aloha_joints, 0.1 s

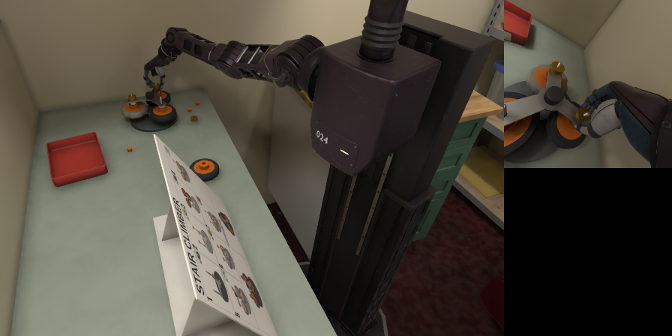R joints -18 65 69 35 54 -60 -30, 165 -780 104, 0 0 -100, 64 -77 0, 22, tips 16 22 104, 19 57 105, 5 56 104, -8 33 51, -18 34 46. Torso joints 707. Base. Camera 629 372 746, -47 -60 -65, -80 61 2
[-0.307, 1.128, 1.197, 0.609, 0.951, -1.055, -0.526, 0.28, 0.016, 0.022, 0.104, 0.019, 0.057, 0.105, 0.005, 0.056, 0.104, -0.008, 0.033, 0.051, -0.018, 0.034, 0.046, 0.707, 0.000, 0.000, 0.000]

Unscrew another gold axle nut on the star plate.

[-0.357, 1.042, 1.136, 0.865, 0.679, -1.067, 0.077, 0.33, 0.015, 0.021, 0.104, 0.019, 0.060, 0.105, 0.005, 0.059, 0.104, -0.008, 0.034, 0.050, -0.018, 0.034, 0.046, 0.707, 0.000, 0.000, 0.000]
